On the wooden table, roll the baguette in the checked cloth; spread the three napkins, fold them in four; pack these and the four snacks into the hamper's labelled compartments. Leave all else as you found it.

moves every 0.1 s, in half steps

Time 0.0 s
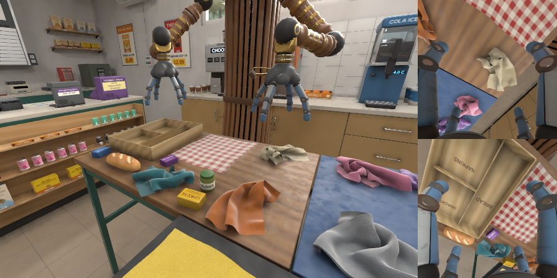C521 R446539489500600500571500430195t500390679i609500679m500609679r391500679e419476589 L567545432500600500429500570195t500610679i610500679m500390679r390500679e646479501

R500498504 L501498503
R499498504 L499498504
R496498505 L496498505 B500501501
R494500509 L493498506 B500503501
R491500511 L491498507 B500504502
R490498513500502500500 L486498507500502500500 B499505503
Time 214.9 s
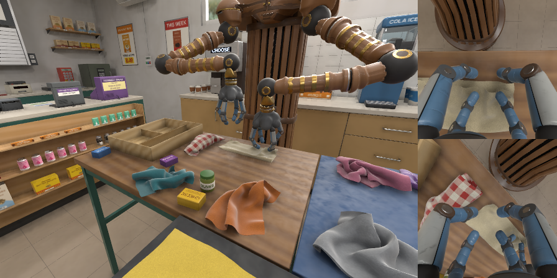C521 R526568492500600500583500445060t500460679i540500679m500540679r460500679e435497542 L569593465511598517597485518060t500540679i540500679m500460679r460500679e657505420

Le495496496
L500502500
L499502502
L501502503
L505500504
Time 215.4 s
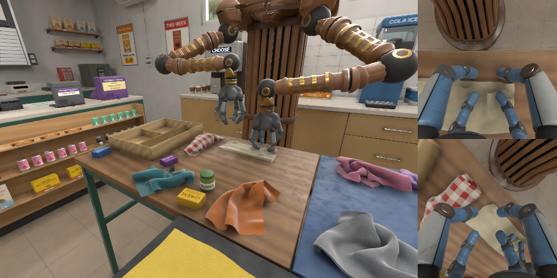C521 R526568492500600500583500445060t500460679i540500679m500540679r460500679e435497542 L569594465511598517597485518060t500540679i540500679m500460679r460500679e657504419

L506500507
L508500507
L508498507
L508498507
L509498510
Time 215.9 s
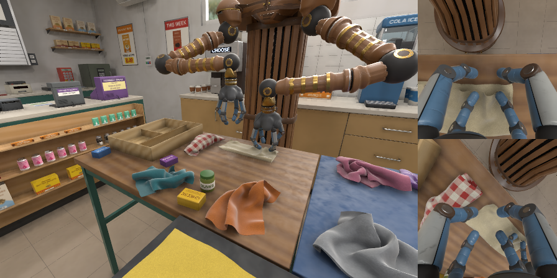C521 R526568492500600500583500445060t500460679i540500679m500540679r460500679e435497542 L571594467511598517597485518060t500540679i540500679m500460679r460500679e659504420

L508498507
hold
L501500503
hold
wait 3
L501496503
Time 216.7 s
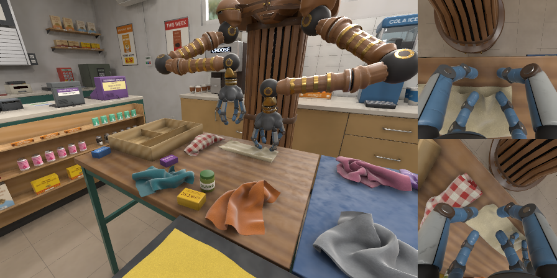C521 R526568492500600500583500445060t500460679i540500679m500540679r460500679e435497542 L572594467511598517597485518060t500540679i540500679m500460679r460500679e659505420

L501492503
L499488502
L499482502
L501478503
L502476501
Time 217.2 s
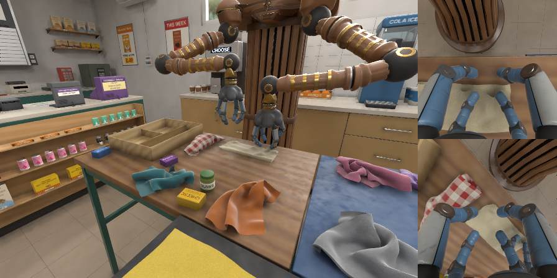C521 R526568492500600500583500445060t500460679i540500679m500540679r460500679e435497542 L572590467511598517597486518060t500540679i540500679m500460679r460500679e660503420

L502476501498500499500
L503478499496500500500t500501500i501500500m500499500r499500500
L502478494494500504500
L505478487493500506500t500502500i502500500m500498500r498500500
L509478478491500505500
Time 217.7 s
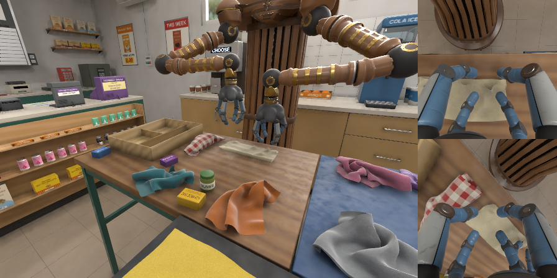C521 R526568492500600500583500445060t500460679i540500679m500540679r460500679e435497542 L572584466509599514598488519062t500541679i540500679m500459679r460500679e662500419

L512480470491500505500t500502500i502500500m500498500r498500500
L514480460491500505500
L516480455491500505500t500502500i502500500m500498500r498500500
L518480449491500505500t500501500
L520482445491500505500t500501500i502500500m500498500r498500500
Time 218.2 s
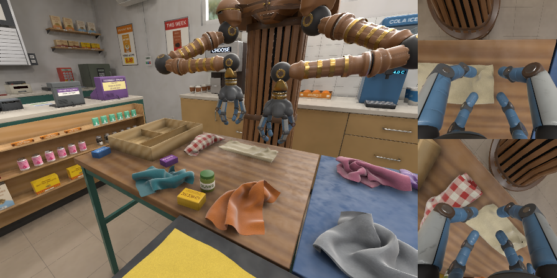C521 R526568492500600500583500445060t500460679i540500679m500540679r460500679e435497542 L576579453503600505598496519067t500544679i543500679m500457679r457500679e671492419

L519484447491500505500t500501500e535464503
L517486453494500504500
L512490466495500502500
L506494481
L503496493497500501500
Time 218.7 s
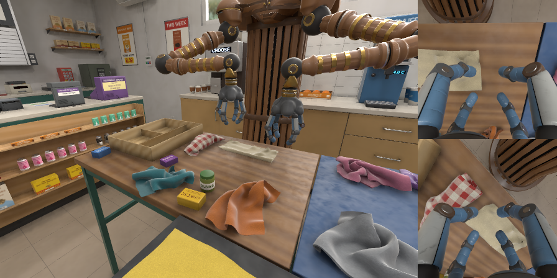C521 R526568492500600500583500445060t500460679i540500679m500540679r460500679e435497542 L580576441500600501598500519070t500545679i544500679m500455679r456500679e679485420

hold
L501498503
hold
hold
R503500497500498500500 L503496497
R510500491500494500500t500498500i501500500m500501500r498500500 L506492491
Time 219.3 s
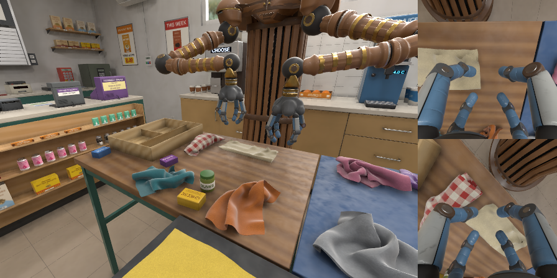C521 R527568491500600500584500445060t500460679i540500679m500540679r460500679e436497541 L580575441500600500598500519070t500545679i545500679m500455679r456500679e680485420

R521498480500488500500 L512488481
R529500471500484500500t500498500i502500500m500502500 L518484471
R536502463500480500500t500498500i503500500m500503500r498500500e525490443 L522480461
R540502460498476499500 L523478458
R541502458498476499500t500497500i503500500m500503500r497500500 L526476457
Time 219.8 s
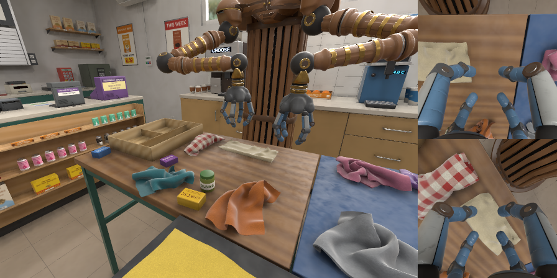C521 R535569482500600500592500460066t500457679i543500679m500543679r458500679e442495528 L585571431500600500598500519070t500545679i545500679m500455679r456500679e686479422

R540504460498476499500 L526476457
R540504460498476499500t500497500i503500500m500503500r497500500 L526476457
R540504460498476499500m500502500 L524476456
R539506462498478499500t500497500i503500500m500503500r497500500 L524476456
R538508464498478499500t500498500 L525476458e517468505
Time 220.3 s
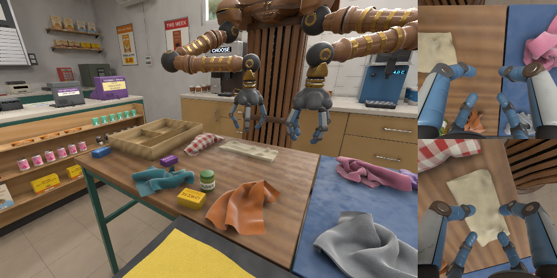C521 R546570470500600500598500482073t500454679i546500679m500546679r454500679e452494513 L592565418500600500598500519070t500545679i545500679m500455679r456500679e694471424

R536512463498480499500t500498500i503500500m500503500r497500500 L526476457e515472506
R536514463498482499500 L524474456e515476506
R538518464498482499500t500498500i502500500m500502500r498500500e542496461 L524476456
R538524464498482499500r498500500 L526476457
R538526464498482499500t500497500i502500500m500502500r498500500 L526476457
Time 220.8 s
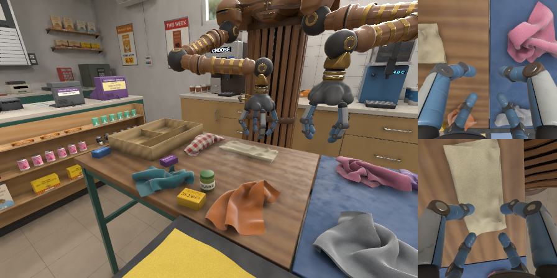C521 R556575460500600501600500499079t500451679i549500679m500549679r451500679e463493502 L598559406500600500598500519070t500545679i545500679m500455679r456500679e699464427

R537530467498482499500 L525476458
R532528470498484499500i502500500m500502500r498500500 L523478460
R528524474498486499500 L519482469
R517516483498490499500 L513486479
R509510493 L506490490
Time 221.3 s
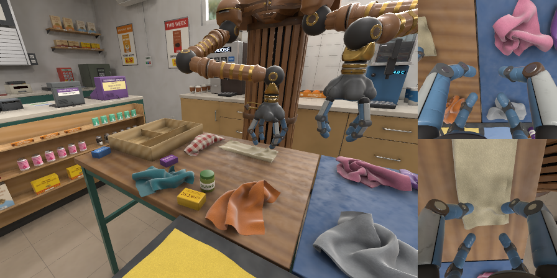C521 R565583450500600501599500515083t500449679i552500679m500552679r448500679e473495496 L605553395500600500598500519070t500545679i545500679m500455679r456500679e701460428

R504504500498498499500 L501494496
hold
R499498502
hold
hold
R501506503
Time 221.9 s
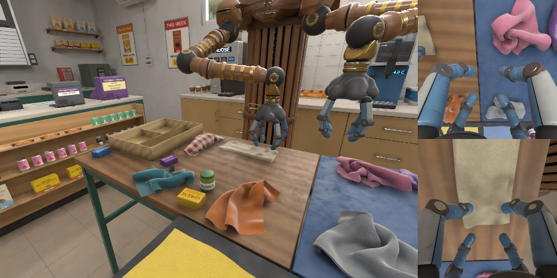C521 R566583449500600500599500516083t500448679i552500679m500552679r448500679e474495495 L605553394500600500598500519070t500545679i545500679m500455679r456500679e701460428

R499514502
R499524504e504508500
R499532504e506510500
R499534504
R499530502
